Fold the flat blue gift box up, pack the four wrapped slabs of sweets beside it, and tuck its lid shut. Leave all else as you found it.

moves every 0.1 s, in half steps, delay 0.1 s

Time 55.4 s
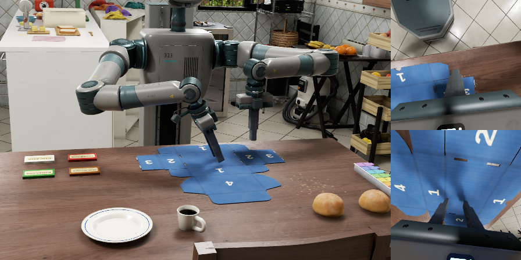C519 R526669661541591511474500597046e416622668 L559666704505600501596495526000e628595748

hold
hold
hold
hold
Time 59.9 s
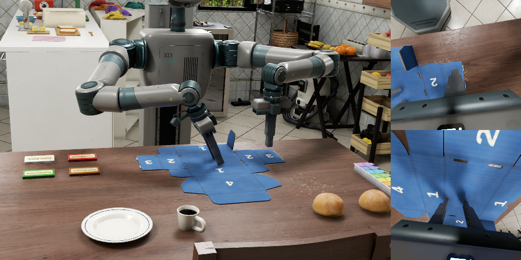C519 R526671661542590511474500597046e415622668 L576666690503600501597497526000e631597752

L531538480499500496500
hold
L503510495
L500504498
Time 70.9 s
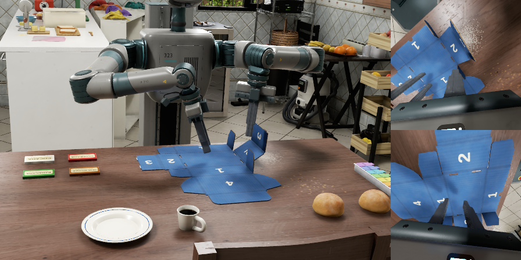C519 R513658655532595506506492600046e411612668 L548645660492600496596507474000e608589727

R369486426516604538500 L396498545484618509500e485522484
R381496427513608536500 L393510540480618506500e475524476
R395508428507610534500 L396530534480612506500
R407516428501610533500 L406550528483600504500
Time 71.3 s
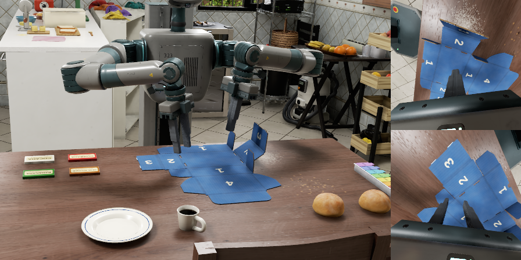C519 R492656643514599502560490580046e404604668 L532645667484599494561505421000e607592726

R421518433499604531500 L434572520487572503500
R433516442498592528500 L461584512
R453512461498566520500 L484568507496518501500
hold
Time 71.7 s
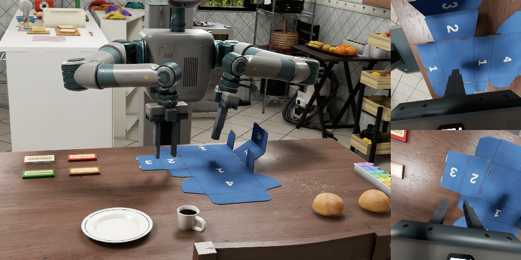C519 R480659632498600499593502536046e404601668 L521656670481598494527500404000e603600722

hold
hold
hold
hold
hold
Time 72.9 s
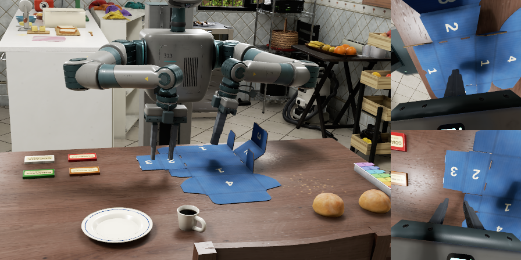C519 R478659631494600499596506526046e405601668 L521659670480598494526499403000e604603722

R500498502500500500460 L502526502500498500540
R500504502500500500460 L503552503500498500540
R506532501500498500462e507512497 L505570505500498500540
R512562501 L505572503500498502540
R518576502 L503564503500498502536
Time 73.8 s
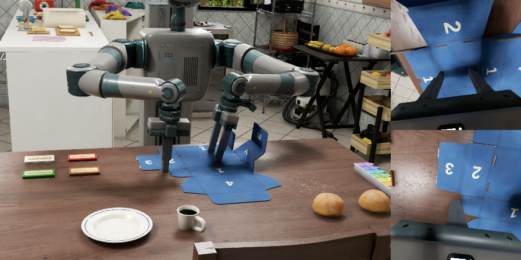C519 R481671631494600499596506527000e408607668 L522671671479598494527500404076e605611724

R520500504
R516492503
R514484503500498498500
R516474503
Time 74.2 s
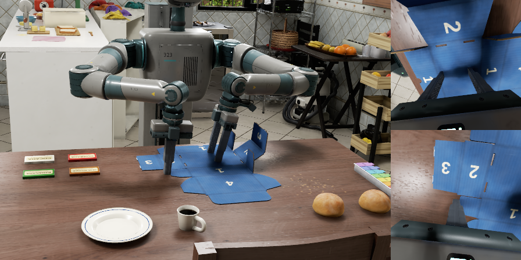C519 R483672632494600498596507526000e410608667 L522671671480598494527500404076e604611723

R518466504
R521460507
R527456508
R537454510
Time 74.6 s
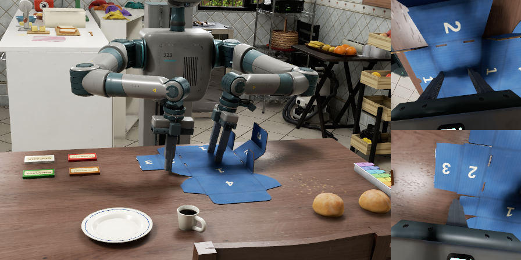C519 R484668632493600498596507527000e411606667 L522671671481598494527500404076e604611723

R546456514501500494500
R562464518502500490500
R577476523503500484500e535496498
R589496526507498479500e533508497
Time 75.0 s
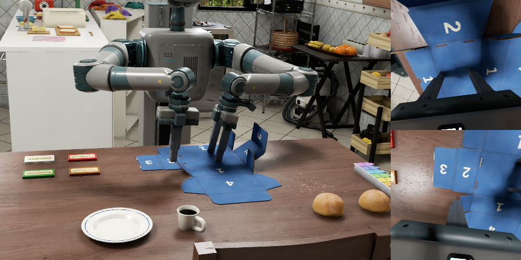C519 R488661633494600498596506527000e415602667 L522671671481598494528500404076e604611723

R587512525508500475500 Le502512502
R581522524508500471500
R573534522509500467500
R560550517508500471500
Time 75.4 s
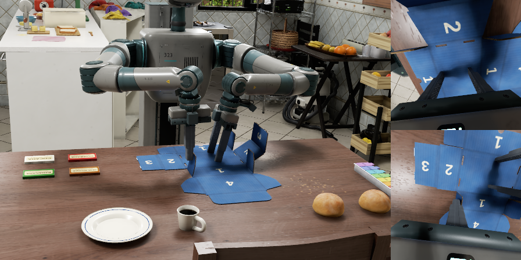C519 R502661637506600502596494527000e419604666 L522671671480598494528500404076e605610724

R544556512507500479500
R527544508
R513526505501500494500
R506512501
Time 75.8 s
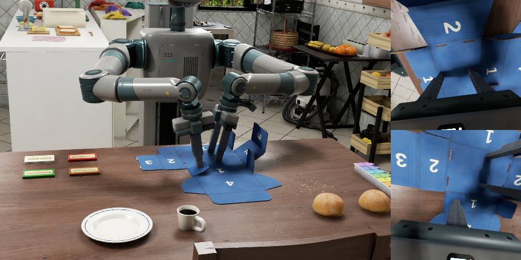C519 R510669639519598506594480527000e419612667 L522671671480598494528500404076e605610723

R502504500
hold
hold
R487476495499500506500
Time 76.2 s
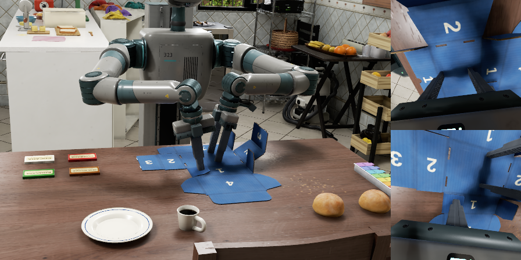C519 R511670639520598506594479527000e419613667 L522671671480598494528500404076e604610723

R471452492497500512500
R452440485493500521500
R436444482492500529500
R422464481492500529500
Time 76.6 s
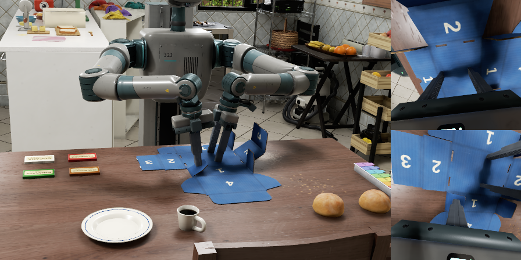C519 R507665638515599504595484527000e419609667 L522671671480598494528500404076e604610723

R411484484492500525500e471468500
R387504502496500518500e427484506
R366518524497500512500
R346526540498500508500
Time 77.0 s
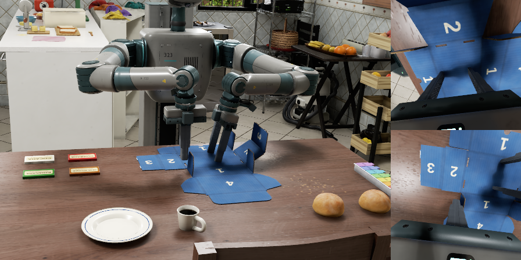C519 R494661636501600500596499528000e414603667 L522671671480598494528500404076e604610723

R337530550498500508500
R335532554
R343532553501500506500
R381540545
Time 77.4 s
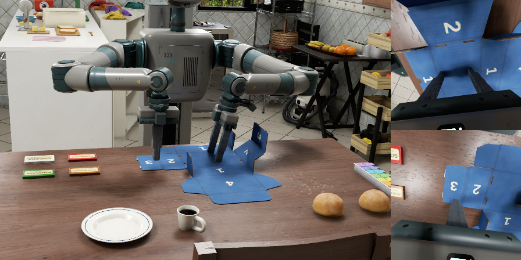C519 R470665643497600498596503527000e392605672 L522671671480598494528500404076e604610723

R429544533501500504500
R469538520
hold
hold
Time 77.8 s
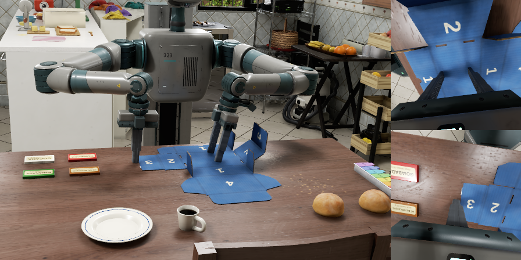C519 R455672649495600498596505528000e378609677 L522671671480598494528500404076e604610723

hold
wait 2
R507502504
R515502505
R521500507e521494490
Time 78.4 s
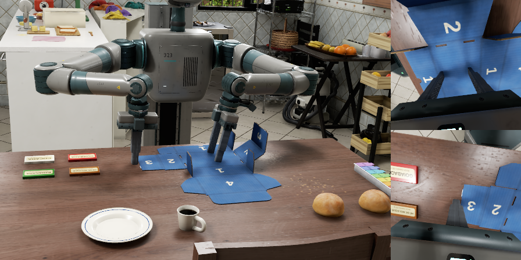C519 R454672649495600498596505527000e377609677 L522671671480598494528500404076e604610723

R523498507
R520492504
R518484504
R518476504
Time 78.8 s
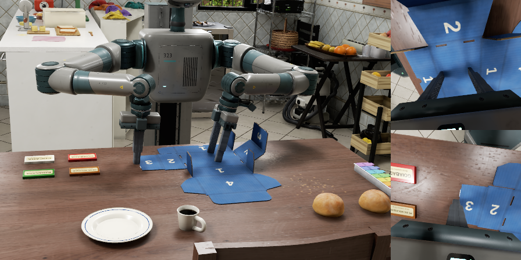C519 R456672650494600498596507527000e379608677 L522671671481598494528500404076e604610723

R520470504
R521466507
R525464508
R531462509
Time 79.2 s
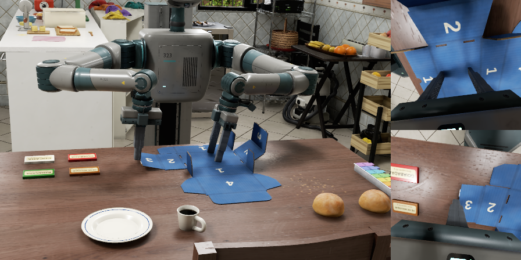C519 R457668650493600498596507527000e380606676 L522671671481598494528500404076e604610723

R537460510
R546462512502500492500
R558466515502500490500
R569480519503500486500
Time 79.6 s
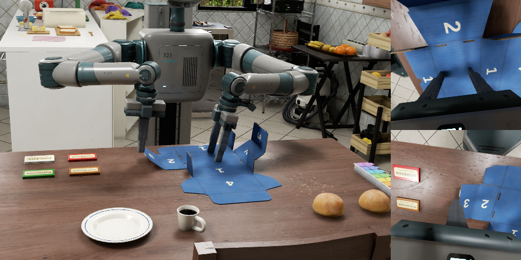C519 R460661651493600498596507527000e383603675 L522671671481598494528500404076e604610723

R577496521505498487500
R575516521
R560520517
R538536513
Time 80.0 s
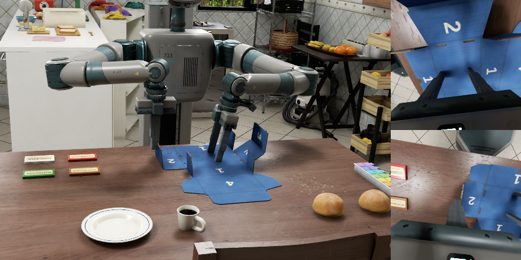C519 R471660654499600500596501528000e389603672 L522671671480598494528500404076e604610723

R517550506
R508534502
R508506502e504500499
R512482503e511486496
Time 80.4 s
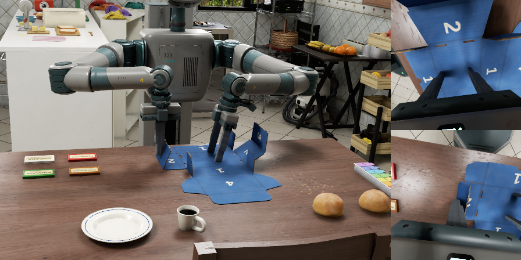C519 R474665655500600500596500527000e392607671 L522671671480598494528500404076e605610723

R519468506e513476495
R523464507e518478494
R527462508
R533464509
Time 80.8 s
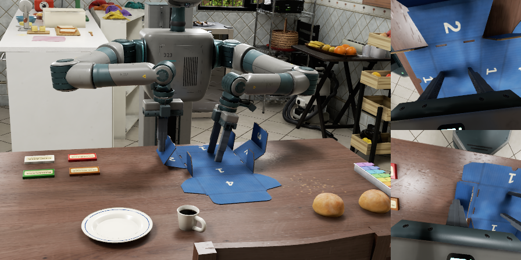C519 R477661656500600500596500527000e394604671 L522671671480598494528500404076e604610723

R539464511
R544464512
R548466513
R552470514
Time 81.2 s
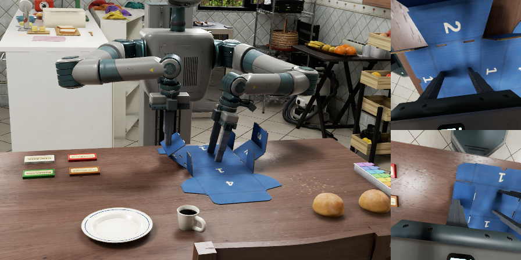C519 R482656657500600500596500528000e399601669 L522671671480598494528500404076e604610723

R554474516
R552482516
R548488515
R535494510
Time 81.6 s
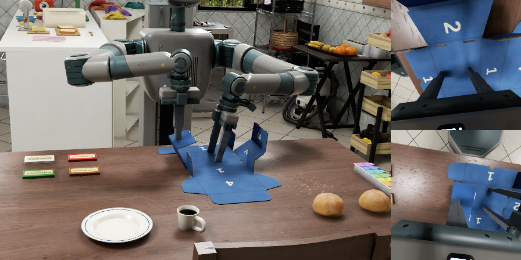C519 R490652660500600500596500527000e407598668 L522671671480598494528500404076e604610723

hold
hold
hold
hold
hold
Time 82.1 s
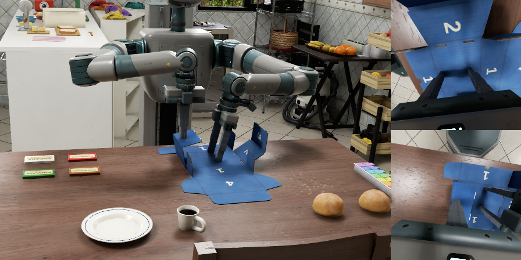C519 R494651661500600500596500528000e411598667 L522671671480598494528500404076e604610723

R473500492
R446502484
R423510477
R413520475
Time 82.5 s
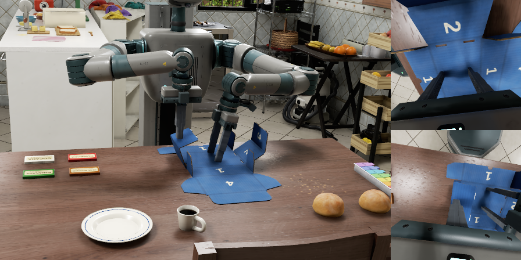C519 R489651659500600500596500528000e408598668 L522671671480598494528500404076e604610723

R407526477
R398528481e404514526
R388526496
R386524516
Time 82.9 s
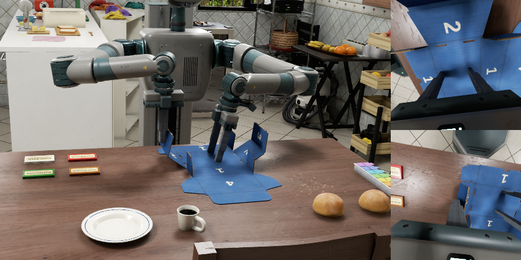C519 R475655656500600500596500528000e394601671 L522671671480598494528500404076e604610723

R400530562
R428536603
R481552621499500506500
R528566613498500510500
